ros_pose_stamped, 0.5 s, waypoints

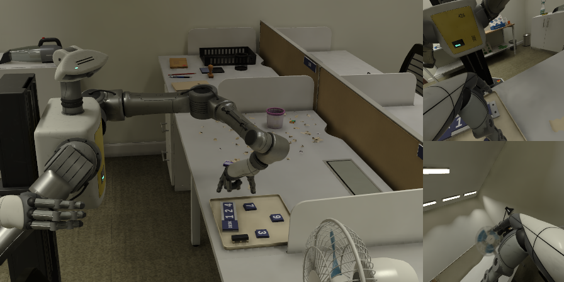R 110 -596 355, 95 26 -18, 31 -90 32, 104, tips 9 -10 133, 25 112 135, 7 113 135, -11 113 131. L 563 -1 60, 3 32 -95, 100 -10 0, 68, tips 9 6 134, 16 -108 135, 7 -47 80, -11 -44 71. Base. Camera 266 -1634 920, 12 92 -38, 99 -13 1
right_pose: {position: {x: 0.1104, y: -0.5958, z: 0.3553}, orientation: {x: 0.735, y: 0.225, z: 0.639, w: 0.019}}
right_gripper: {position: 0.1037}
right_thumb: {thumb_x: 0.0088, thumb_y: -0.0100, thumb_z: 0.1331}
right_index: {index_x: 0.0249, index_y: 0.1123, index_z: 0.1349}
right_middle: {middle_x: 0.0065, middle_y: 0.1127, middle_z: 0.1353}
right_ring: {ring_x: -0.0114, ring_y: 0.1131, ring_z: 0.1313}
left_pose: {position: {x: 0.5635, y: -0.0013, z: 0.0604}, orientation: {x: -0.730, y: -0.663, z: -0.121, w: 0.111}}
left_gripper: {position: 0.0680}
left_thumb: {thumb_x: 0.0093, thumb_y: 0.0064, thumb_z: 0.1336}
left_index: {index_x: 0.0163, index_y: -0.1083, index_z: 0.1353}
left_middle: {middle_x: 0.0071, middle_y: -0.0472, middle_z: 0.0798}
left_ring: {ring_x: -0.0111, ring_y: -0.0436, ring_z: 0.0708}
base: {forward: 0.0000, left: 0.0000, turn_left: 0.000}

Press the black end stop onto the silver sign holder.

right_pose: {position: {x: 0.1101, y: -0.5963, z: 0.3548}, orientation: {x: 0.735, y: 0.225, z: 0.639, w: 0.019}}
right_thumb: {thumb_x: 0.0088, thumb_y: -0.0099, thumb_z: 0.1331}
right_index: {index_x: 0.0249, index_y: 0.1122, index_z: 0.1349}
right_ring: {ring_x: -0.0114, ring_y: 0.1130, ring_z: 0.1314}
left_pose: {position: {x: 0.5680, y: -0.0941, z: 0.0599}, orientation: {x: -0.649, y: -0.761, z: -0.010, w: 0.007}}
left_gripper: {position: 0.0401}
left_thumb: {thumb_x: 0.0128, thumb_y: -0.0125, thumb_z: 0.1340}
left_index: {index_x: 0.0163, index_y: -0.0879, index_z: 0.1356}
left_middle: {middle_x: 0.0071, middle_y: -0.0472, middle_z: 0.0799}
left_ring: {ring_x: -0.0111, ring_y: -0.0434, ring_z: 0.0706}
base: {forward: -0.0001, left: -0.0001, turn_left: 0.000}
